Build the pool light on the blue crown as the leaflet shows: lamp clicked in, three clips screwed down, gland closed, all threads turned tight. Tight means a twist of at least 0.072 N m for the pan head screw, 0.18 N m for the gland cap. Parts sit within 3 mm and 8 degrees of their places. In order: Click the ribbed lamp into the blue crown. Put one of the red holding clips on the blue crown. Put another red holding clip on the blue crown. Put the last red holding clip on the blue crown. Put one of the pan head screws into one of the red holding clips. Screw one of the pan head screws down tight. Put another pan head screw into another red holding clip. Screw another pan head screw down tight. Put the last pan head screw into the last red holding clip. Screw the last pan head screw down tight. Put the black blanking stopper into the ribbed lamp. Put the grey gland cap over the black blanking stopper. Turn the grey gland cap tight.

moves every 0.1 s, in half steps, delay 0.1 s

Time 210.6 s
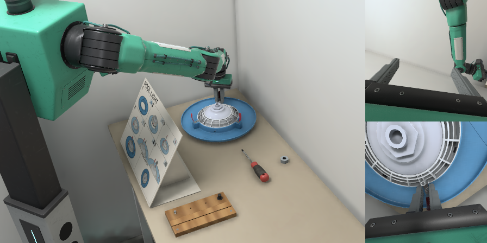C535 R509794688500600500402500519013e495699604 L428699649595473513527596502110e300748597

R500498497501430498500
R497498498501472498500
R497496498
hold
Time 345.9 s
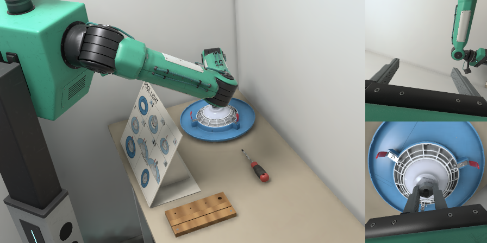C535 R504782665500600500554500584027e506705574 L428699649595473513527596502110e300748598

R496494499498604499500e486516502
R497494500500566500500
R498494499501526498500
R498494499
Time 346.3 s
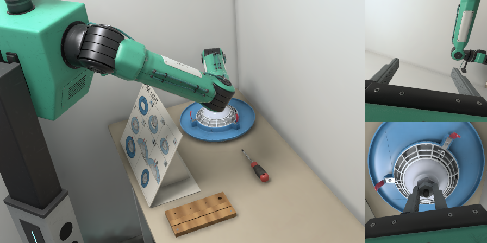C535 R504782665500600500592500540027e503709574 L428699649595473513527596502110e300748598

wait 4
R496492499
hold
hold
R498492499
hold
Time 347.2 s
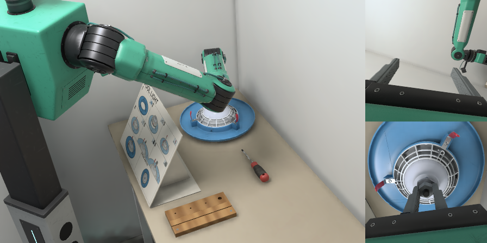C535 R504782665500600500592500539027e503709573 L428699649595473513527596502110e300748598

R498492499498496499512
R498494499498488499500
R497498498500464500500
R497500498500428500500
